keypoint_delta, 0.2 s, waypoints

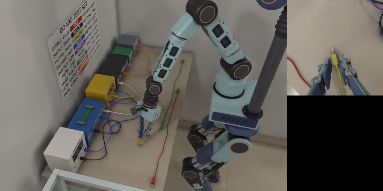R -3 1022 815, -17 97 -18, -73 0 68, 19. Base. Camera 1074, 0 68 73, 100 0 0

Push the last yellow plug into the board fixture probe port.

R502522501500500500500500500
